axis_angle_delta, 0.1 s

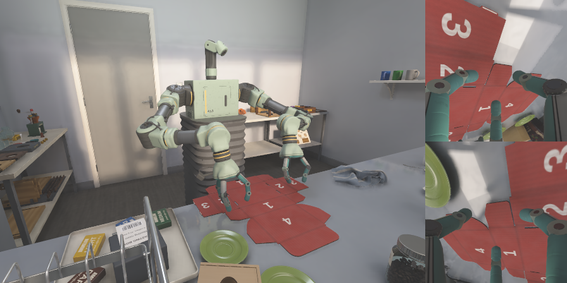R 604 -175 835, 28 12 -95, -70 71 -12, 82, tips 0 -50 147, 42 25 147, -42 24 147. L 573 129 839, 39 -13 -91, 62 77 15, 61, tips 0 38 147, 34 -20 147, -33 -19 147. Base. Camera 1175 -491 1238, -88 38 -27, 40 92 -2

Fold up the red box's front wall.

right position: -1.4 4.9 -0.5; rotation: -0.37 0.64 0.67 11.6; gripper: 11.5; thumb: 0.0 -1.5 0.0; index: 1.5 0.8 0.0; middle: -1.5 0.8 0.0
left position: -5.7 -3.7 0.3; rotation: 0.71 -0.60 0.37 1.3; gripper: 6.0; thumb: 0.0 0.0 0.0; index: -0.1 0.1 0.0; middle: 0.0 0.0 0.0
base: 0.0 0.0 0.0
